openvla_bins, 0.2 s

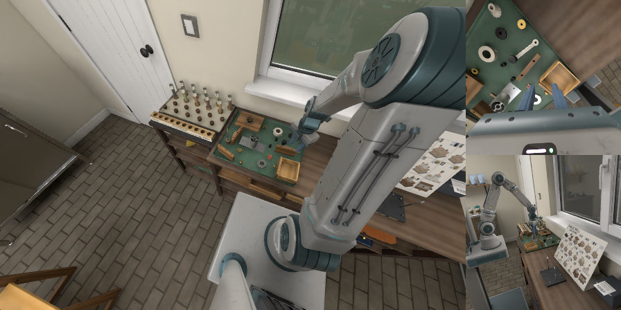R 287 -43 712, 0 51 86, 46 77 -45, 34. Base. Camera 754, 0 -50 -87

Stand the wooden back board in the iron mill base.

135 128 148 127 155 176 78 128 128 128
